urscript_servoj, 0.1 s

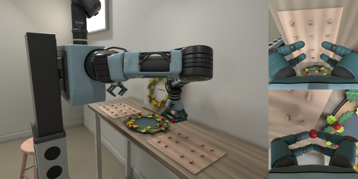R joints 100 57 -117 116 -100 65 128, 450 -214 49, 15 5 -99, -38 92 -1, 12, tips 19 -14 107, 19 15 108, -19 5 107, -19 -5 107. L joints 99 74 -108 127 -94 81 50, 379 270 86, 0 0 -100, 100 -5 0, 36, tips 19 26 110, 19 -27 111, -19 -26 111, -19 26 110. Torso joints 684. Base. Camera -178 -749 397, 56 80 -22, 82 -57 1
servoj([1.7494, 1.0026, -2.0371, 2.0285, -1.7379, 1.1274, 2.2326]) # right
rq_move(227) # right
set_thumb([0.019, -0.014, 0.107]) # right
set_index([0.019, 0.015, 0.108]) # right
set_middle([-0.019, 0.005, 0.107]) # right
set_ring([-0.019, -0.005, 0.107]) # right
servoj([1.7229, 1.2868, -1.8790, 2.2095, -1.6334, 1.4173, 0.8673]) # left
rq_move(172) # left
set_thumb([0.019, 0.026, 0.110]) # left
set_index([0.019, -0.027, 0.111]) # left
set_middle([-0.019, -0.026, 0.111]) # left
set_ring([-0.019, 0.026, 0.110]) # left
set_torso([0.684])
set_base([0.000, 0.000, 0.0000])

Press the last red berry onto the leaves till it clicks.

servoj([1.7584, 0.9387, -2.0631, 2.2744, -1.8300, 1.1403, 2.4152]) # right
rq_move(255) # right
set_thumb([0.019, -0.003, 0.100]) # right
set_index([0.019, -0.002, 0.094]) # right
set_middle([-0.019, -0.009, 0.093]) # right
set_ring([-0.019, 0.010, 0.093]) # right
servoj([1.7227, 1.2864, -1.8791, 2.2094, -1.6344, 1.4167, 0.8677]) # left
set_middle([-0.019, -0.027, 0.111]) # left
set_base([0.000, 0.000, -0.0002])
